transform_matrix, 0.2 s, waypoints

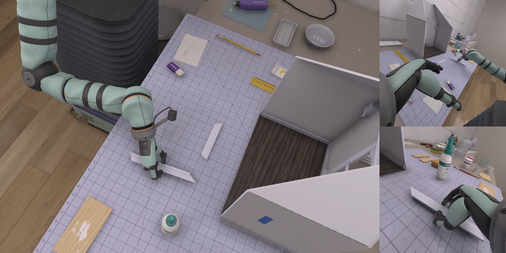R 483 -459 16, 46 10 -88, 22 -98 0, 9, tips 15 23 91, 15 53 92, 5 37 55. L 336 48 203, -46 -72 -51, -86 51 5, 81, tips 13 10 103, 18 -89 104, 3 -89 105. Camera 595 -707 834, -11 44 -89, 90 42 10
right matrix: 0.861 0.217 0.461 0.483 0.193 -0.976 0.099 -0.459 0.471 0.004 -0.882 0.016; gripper: 0.009; thumb: 0.015 0.023 0.091; index: 0.015 0.053 0.092; middle: 0.005 0.037 0.055
left matrix: -0.227 -0.859 -0.459 0.336 -0.463 0.510 -0.725 0.048 0.857 0.048 -0.514 0.203; gripper: 0.081; thumb: 0.013 0.010 0.103; index: 0.018 -0.089 0.104; middle: 0.003 -0.089 0.105

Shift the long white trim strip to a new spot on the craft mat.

right matrix: 0.860 0.216 0.462 0.484 0.194 -0.976 0.096 -0.465 0.472 0.007 -0.882 0.003; gripper: 0.000; thumb: 0.015 0.028 0.089; index: 0.016 0.046 0.089; middle: 0.005 0.038 0.053
left matrix: -0.228 -0.859 -0.459 0.336 -0.463 0.510 -0.725 0.048 0.857 0.047 -0.514 0.203
